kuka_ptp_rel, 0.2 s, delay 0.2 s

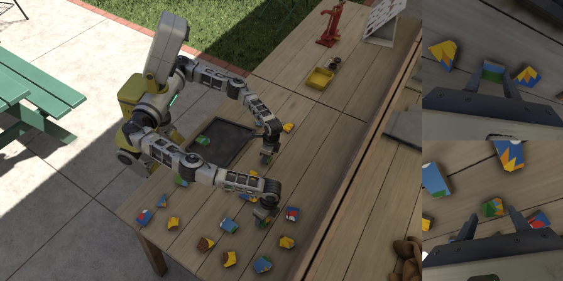R joints 96 22 -105 28 -76 89 -152, 621 -305 49, 0 0 -100, 37 93 0, 68. L joints 86 -4 -80 43 80 -94 40, 561 -9 33, 0 0 -100, 9 100 0, 43. Torso joints 264. Base. Camera 617 -871 1173, -22 59 -78, 94 35 0

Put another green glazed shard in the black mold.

R: PTP_REL {A1 -0.05, A2 0.05, A3 0.00, A4 0.09, A5 -0.01, A6 -0.08, A7 0.04}
L: PTP_REL {A1 0.30, A2 4.37, A3 0.43, A4 8.95, A5 1.44, A6 -1.86, A7 -9.22}
L: GRIP(34.4)
